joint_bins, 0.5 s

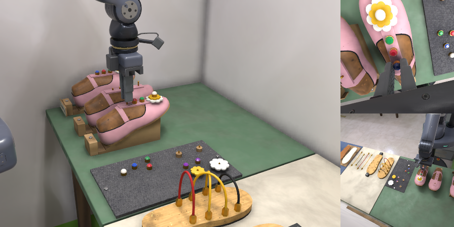R joints 15 35 99 0 46 1, 454 -104 141, 1 -1 -100, -27 -96 0, 13. Torso joints 549. Camera -65 -781 508, 64 63 -44, 71 -70 2

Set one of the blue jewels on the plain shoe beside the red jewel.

128 132 129 128 123 128 0 128
